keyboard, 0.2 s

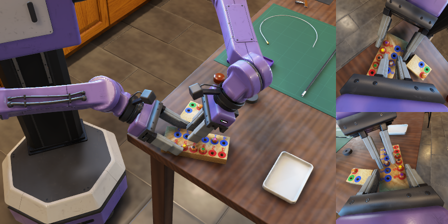R 35 735 581, 84 50 -19, -22 0 -98, 69. L 71 722 585, -50 86 -3, -5 0 100, 22. Camera 1564, 1 74 67, 100 -1 0

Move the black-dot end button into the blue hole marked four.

R> x10 L> a2 r10 s11 z6
